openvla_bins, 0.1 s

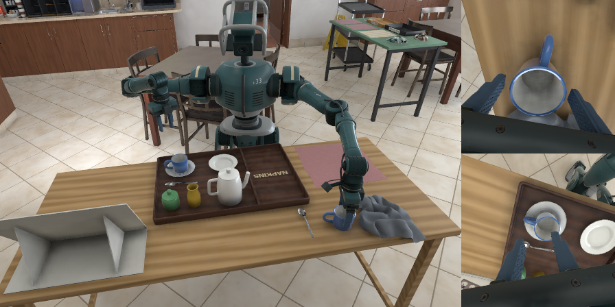R -277 -115 1331, 4 83 55, 78 -37 51, 39. L 404 213 1099, 4 83 56, 14 -56 82, 93. Base. Camera 863, -4 -83 -56

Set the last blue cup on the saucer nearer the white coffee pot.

128 128 128 128 128 128 90 128 132 130 128 128 128 216 128 128 128
